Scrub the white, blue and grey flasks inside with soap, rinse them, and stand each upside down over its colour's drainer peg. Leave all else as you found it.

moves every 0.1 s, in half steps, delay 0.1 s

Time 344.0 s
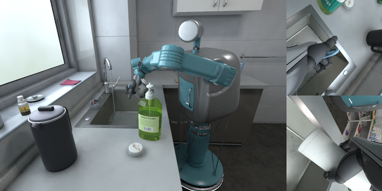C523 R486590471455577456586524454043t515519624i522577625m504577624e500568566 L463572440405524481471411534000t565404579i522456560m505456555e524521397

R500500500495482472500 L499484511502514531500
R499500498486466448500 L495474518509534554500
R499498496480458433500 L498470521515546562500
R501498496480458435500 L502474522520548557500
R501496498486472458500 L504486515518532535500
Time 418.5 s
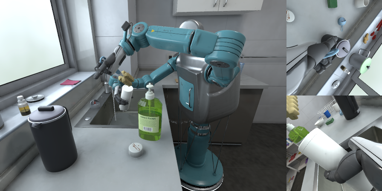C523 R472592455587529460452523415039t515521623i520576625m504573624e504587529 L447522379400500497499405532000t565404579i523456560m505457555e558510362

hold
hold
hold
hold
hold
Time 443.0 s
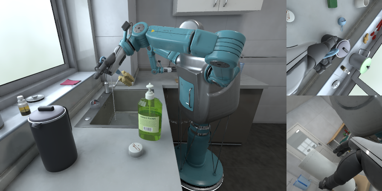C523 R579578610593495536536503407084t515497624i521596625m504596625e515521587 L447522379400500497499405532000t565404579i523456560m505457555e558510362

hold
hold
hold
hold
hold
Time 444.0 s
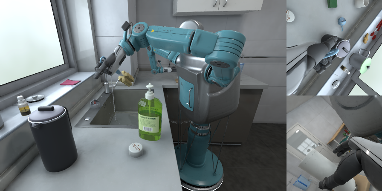C523 R579578610593495536536503407084t515497624i521596625m504596625e515521587 L447522379400500497499405532000t565404579i523456560m505457555e558510362

hold
hold
hold
hold
hold
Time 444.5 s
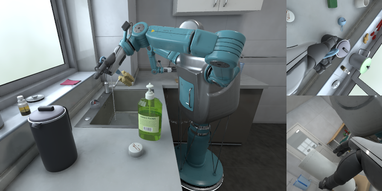C523 R579578610593495536536503407084t515497624i521596625m504596625e515521587 L447522379400500497499405532000t565404579i523456560m505457555e558510362

hold
hold
hold
hold
hold
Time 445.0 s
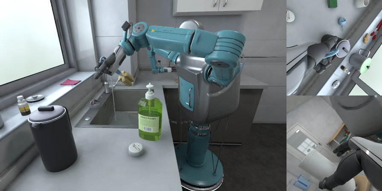C523 R579578610593495536536503407084t515497624i521596625m504596625e515521587 L447522379400500497499405532000t565404579i523456560m505457555e558510362

hold
hold
hold
hold
hold
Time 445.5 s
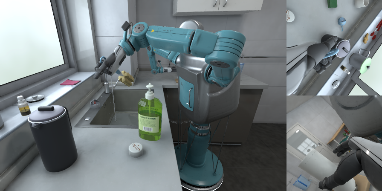C523 R579578610593495536536503407084t515497624i521596625m504596625e515521587 L447522379400500497499405532000t565404579i523456560m505457555e558510362

hold
hold
hold
hold
hold
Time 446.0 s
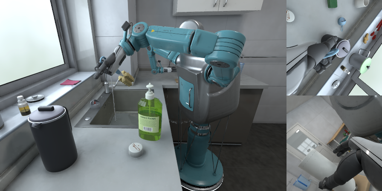C523 R579578610593495536536503407084t515497624i521596625m504596625e515521587 L447522379400500497499405532000t565404579i523456560m505457555e558510362

hold
hold
hold
hold
hold
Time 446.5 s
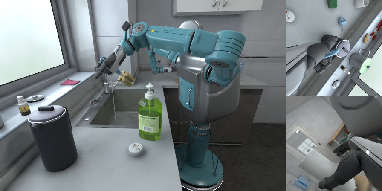C523 R579578610593495536536503407084t515497624i521596625m504596625e515521587 L447522379400500497499405532000t565404579i523456560m505457555e558510362

hold
hold
hold
hold
hold
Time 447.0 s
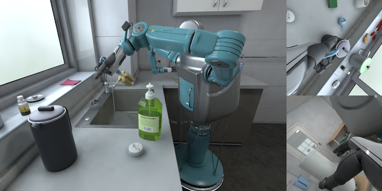C523 R579578610593495536536503407084t515497624i521596625m504596625e515521587 L447522379400500497499405532000t565404579i523456560m505457555e558510362

hold
hold
hold
hold
hold
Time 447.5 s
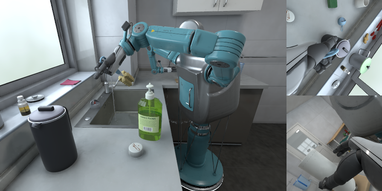C523 R579578610593495536536503407084t515497624i521596625m504596625e515521587 L447522379400500497499405532000t565404579i523456560m505457555e558510362

hold
hold
hold
hold
hold
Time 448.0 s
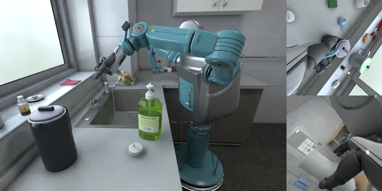C523 R579578610593495536536503407084t515497624i521596625m504596625e515521587 L447522379400500497499405532000t565404579i523456560m505457555e558510362

hold
hold
hold
hold
hold
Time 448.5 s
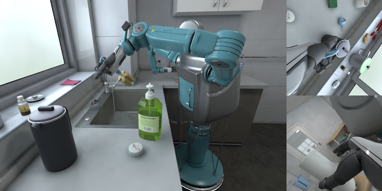C523 R579578610593495536536503407084t515497624i521596625m504596625e515521587 L447522379400500497499405532000t565404579i523456560m505457555e558510362

hold
hold
hold
hold
hold
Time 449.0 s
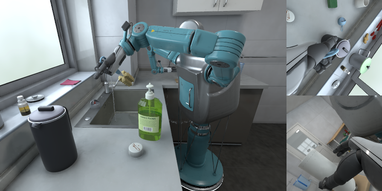C523 R579578610593495536536503407084t515497624i521596625m504596625e515521587 L447522379400500497499405532000t565404579i523456560m505457555e558510362

hold
hold
hold
hold
hold
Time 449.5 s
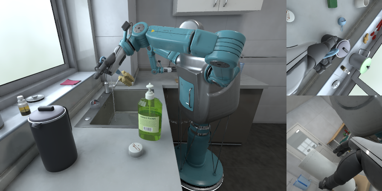C523 R579578610593495536536503407084t515497624i521596625m504596625e515521587 L447522379400500497499405532000t565404579i523456560m505457555e558510362

hold
hold
hold
hold
hold
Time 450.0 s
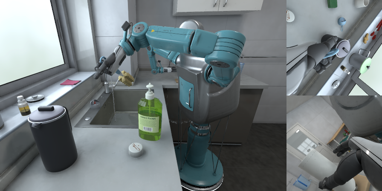C523 R579578610593495536536503407084t515497624i521596625m504596625e515521587 L447522379400500497499405532000t565404579i523456560m505457555e558510362

hold
hold
R486480494t500506500i500495500m500495500
R470460488501500498500
R457442481503500495500t500506500i500495500m500495500
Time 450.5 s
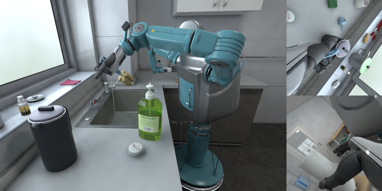C523 R578576610593495536536503407082t515498624i521595625m504596625e514520586 L447522379400500497499405532000t565404579i523456560m505457555e558510362

R451432474507498488500t500506500i500495500m500495500
R455424465515498471500t500506500i500495500m500495500
R466422460524496452500t500505500i500495500m500495500
R481426460530496442500t500505500i500495500m500495500
R492430463531496440500t500505500i500495500m500495500
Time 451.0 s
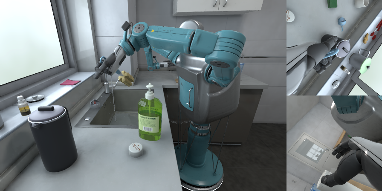C523 R568560603590478537538505408065t515507624i521587625m504588625e507514573 L447522379400500497499405532000t565404579i523456560m505457555e558510362

R499432465531496440500t500505500i500495500m500495500
R501432466532496442500t500504500i500495500m500495500
R503434464532496442500t500504500i500495500m500495500
R503432464534496441500t500504500i500495500m500495500
R500430463534498443500t500504500i500495500m500495500
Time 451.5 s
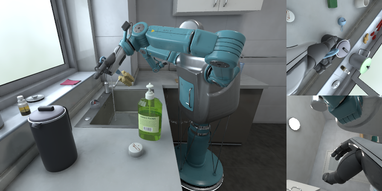C523 R565537592558422524547508412050t515514624i521579625m504580625e498525565 L447522379400500497499405532000t565404579i523456560m505457555e558510362

R496430462535498445500t500504500i500495500m500495500
R491428461532498443500t500504500i500495500m500495500e492558500
R489426460534500443500t500504500i500495500m500495500e495572505
R482426457535502445500t500504500i500495500m500495500
R476428457535504445500t500504500i500495500m500495500
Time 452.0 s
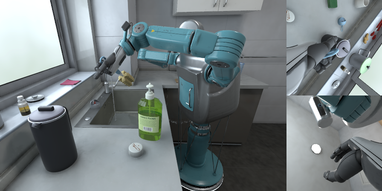C523 R561517580508400496552508415036t515520624i521571625m504572625e496541564 L447522379400500497499405532000t565404579i523456560m505457555e558510362

R471430456535506445500t500504500i500495500m500495500
R467434455535510445500t500504500i500495500m500495500
R463442454533512445500t500504500i500495500m500495500e534548557
R458450453531516446500t500504500i500495500m500495500e545546564
R450458454531520446500t500504500i500494500m500494500
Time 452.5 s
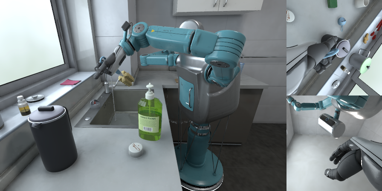C523 R551499567458416467551508414023t515526624i521563626m504564626e501552575 L447522379400500497499405532000t565404579i523456560m505457555e558510362

R446464453531524448500t500505500i500494500m500494500
R437474451531526448500t500505500i500494500m500494500
R429484451530528450500t500505500i500494500m500494500
R419496454530530452500t500505500i500494500m500494500
R409506457533530454500t500505500
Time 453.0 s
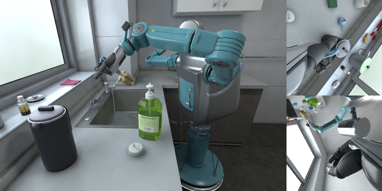C523 R533493554418458462536512408008t515532624i521555626m504555626e515555592 L447522379400500497499405532000t565404579i523456560m505457555e558510362

R400522461533532454500t500505500
R395534465532532458500t500505500
R393548471531532462500t500505500
R393556480530530465500t500505500m500499500
R399566488529526469500t501509497i499493497m500496498e539472520
